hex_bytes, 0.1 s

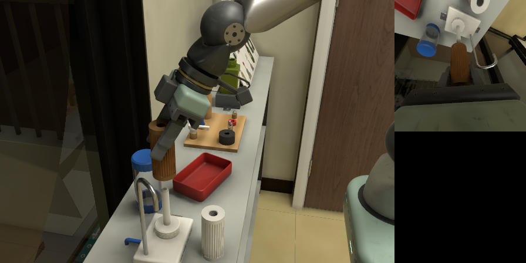R -73 338 552, -51 85 -12, 22 0 -98, 41. Camera 559, -1 49 87, 100 1 0

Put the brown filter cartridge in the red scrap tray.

8697387C683F800864B6F
